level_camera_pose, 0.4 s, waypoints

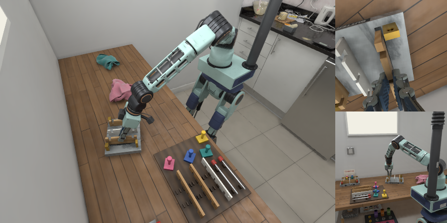R -203 681 484, -41 91 -7, 15 -1 -99, 9. Camera 765, 1 72 69, 100 -2 0
R449670371459591493515499401009

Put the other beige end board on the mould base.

R450673371459591493515499401000
